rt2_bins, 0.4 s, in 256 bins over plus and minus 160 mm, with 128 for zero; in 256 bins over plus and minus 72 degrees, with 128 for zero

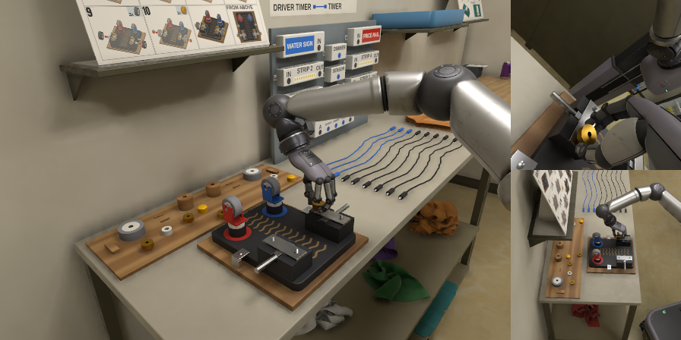R 401 -352 77, 0 0 -100, -89 45 0, 21, tips 13 21 105, 20 55 106, 5 54 106, -8 34 55. Base. Camera 247 249 426, 40 -82 -40, -91 -42 -5

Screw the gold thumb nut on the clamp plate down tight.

0 128 128 128 128 128 47 244 129 134 126 128 126 127 127 125 127 128 128 126 128 128 128
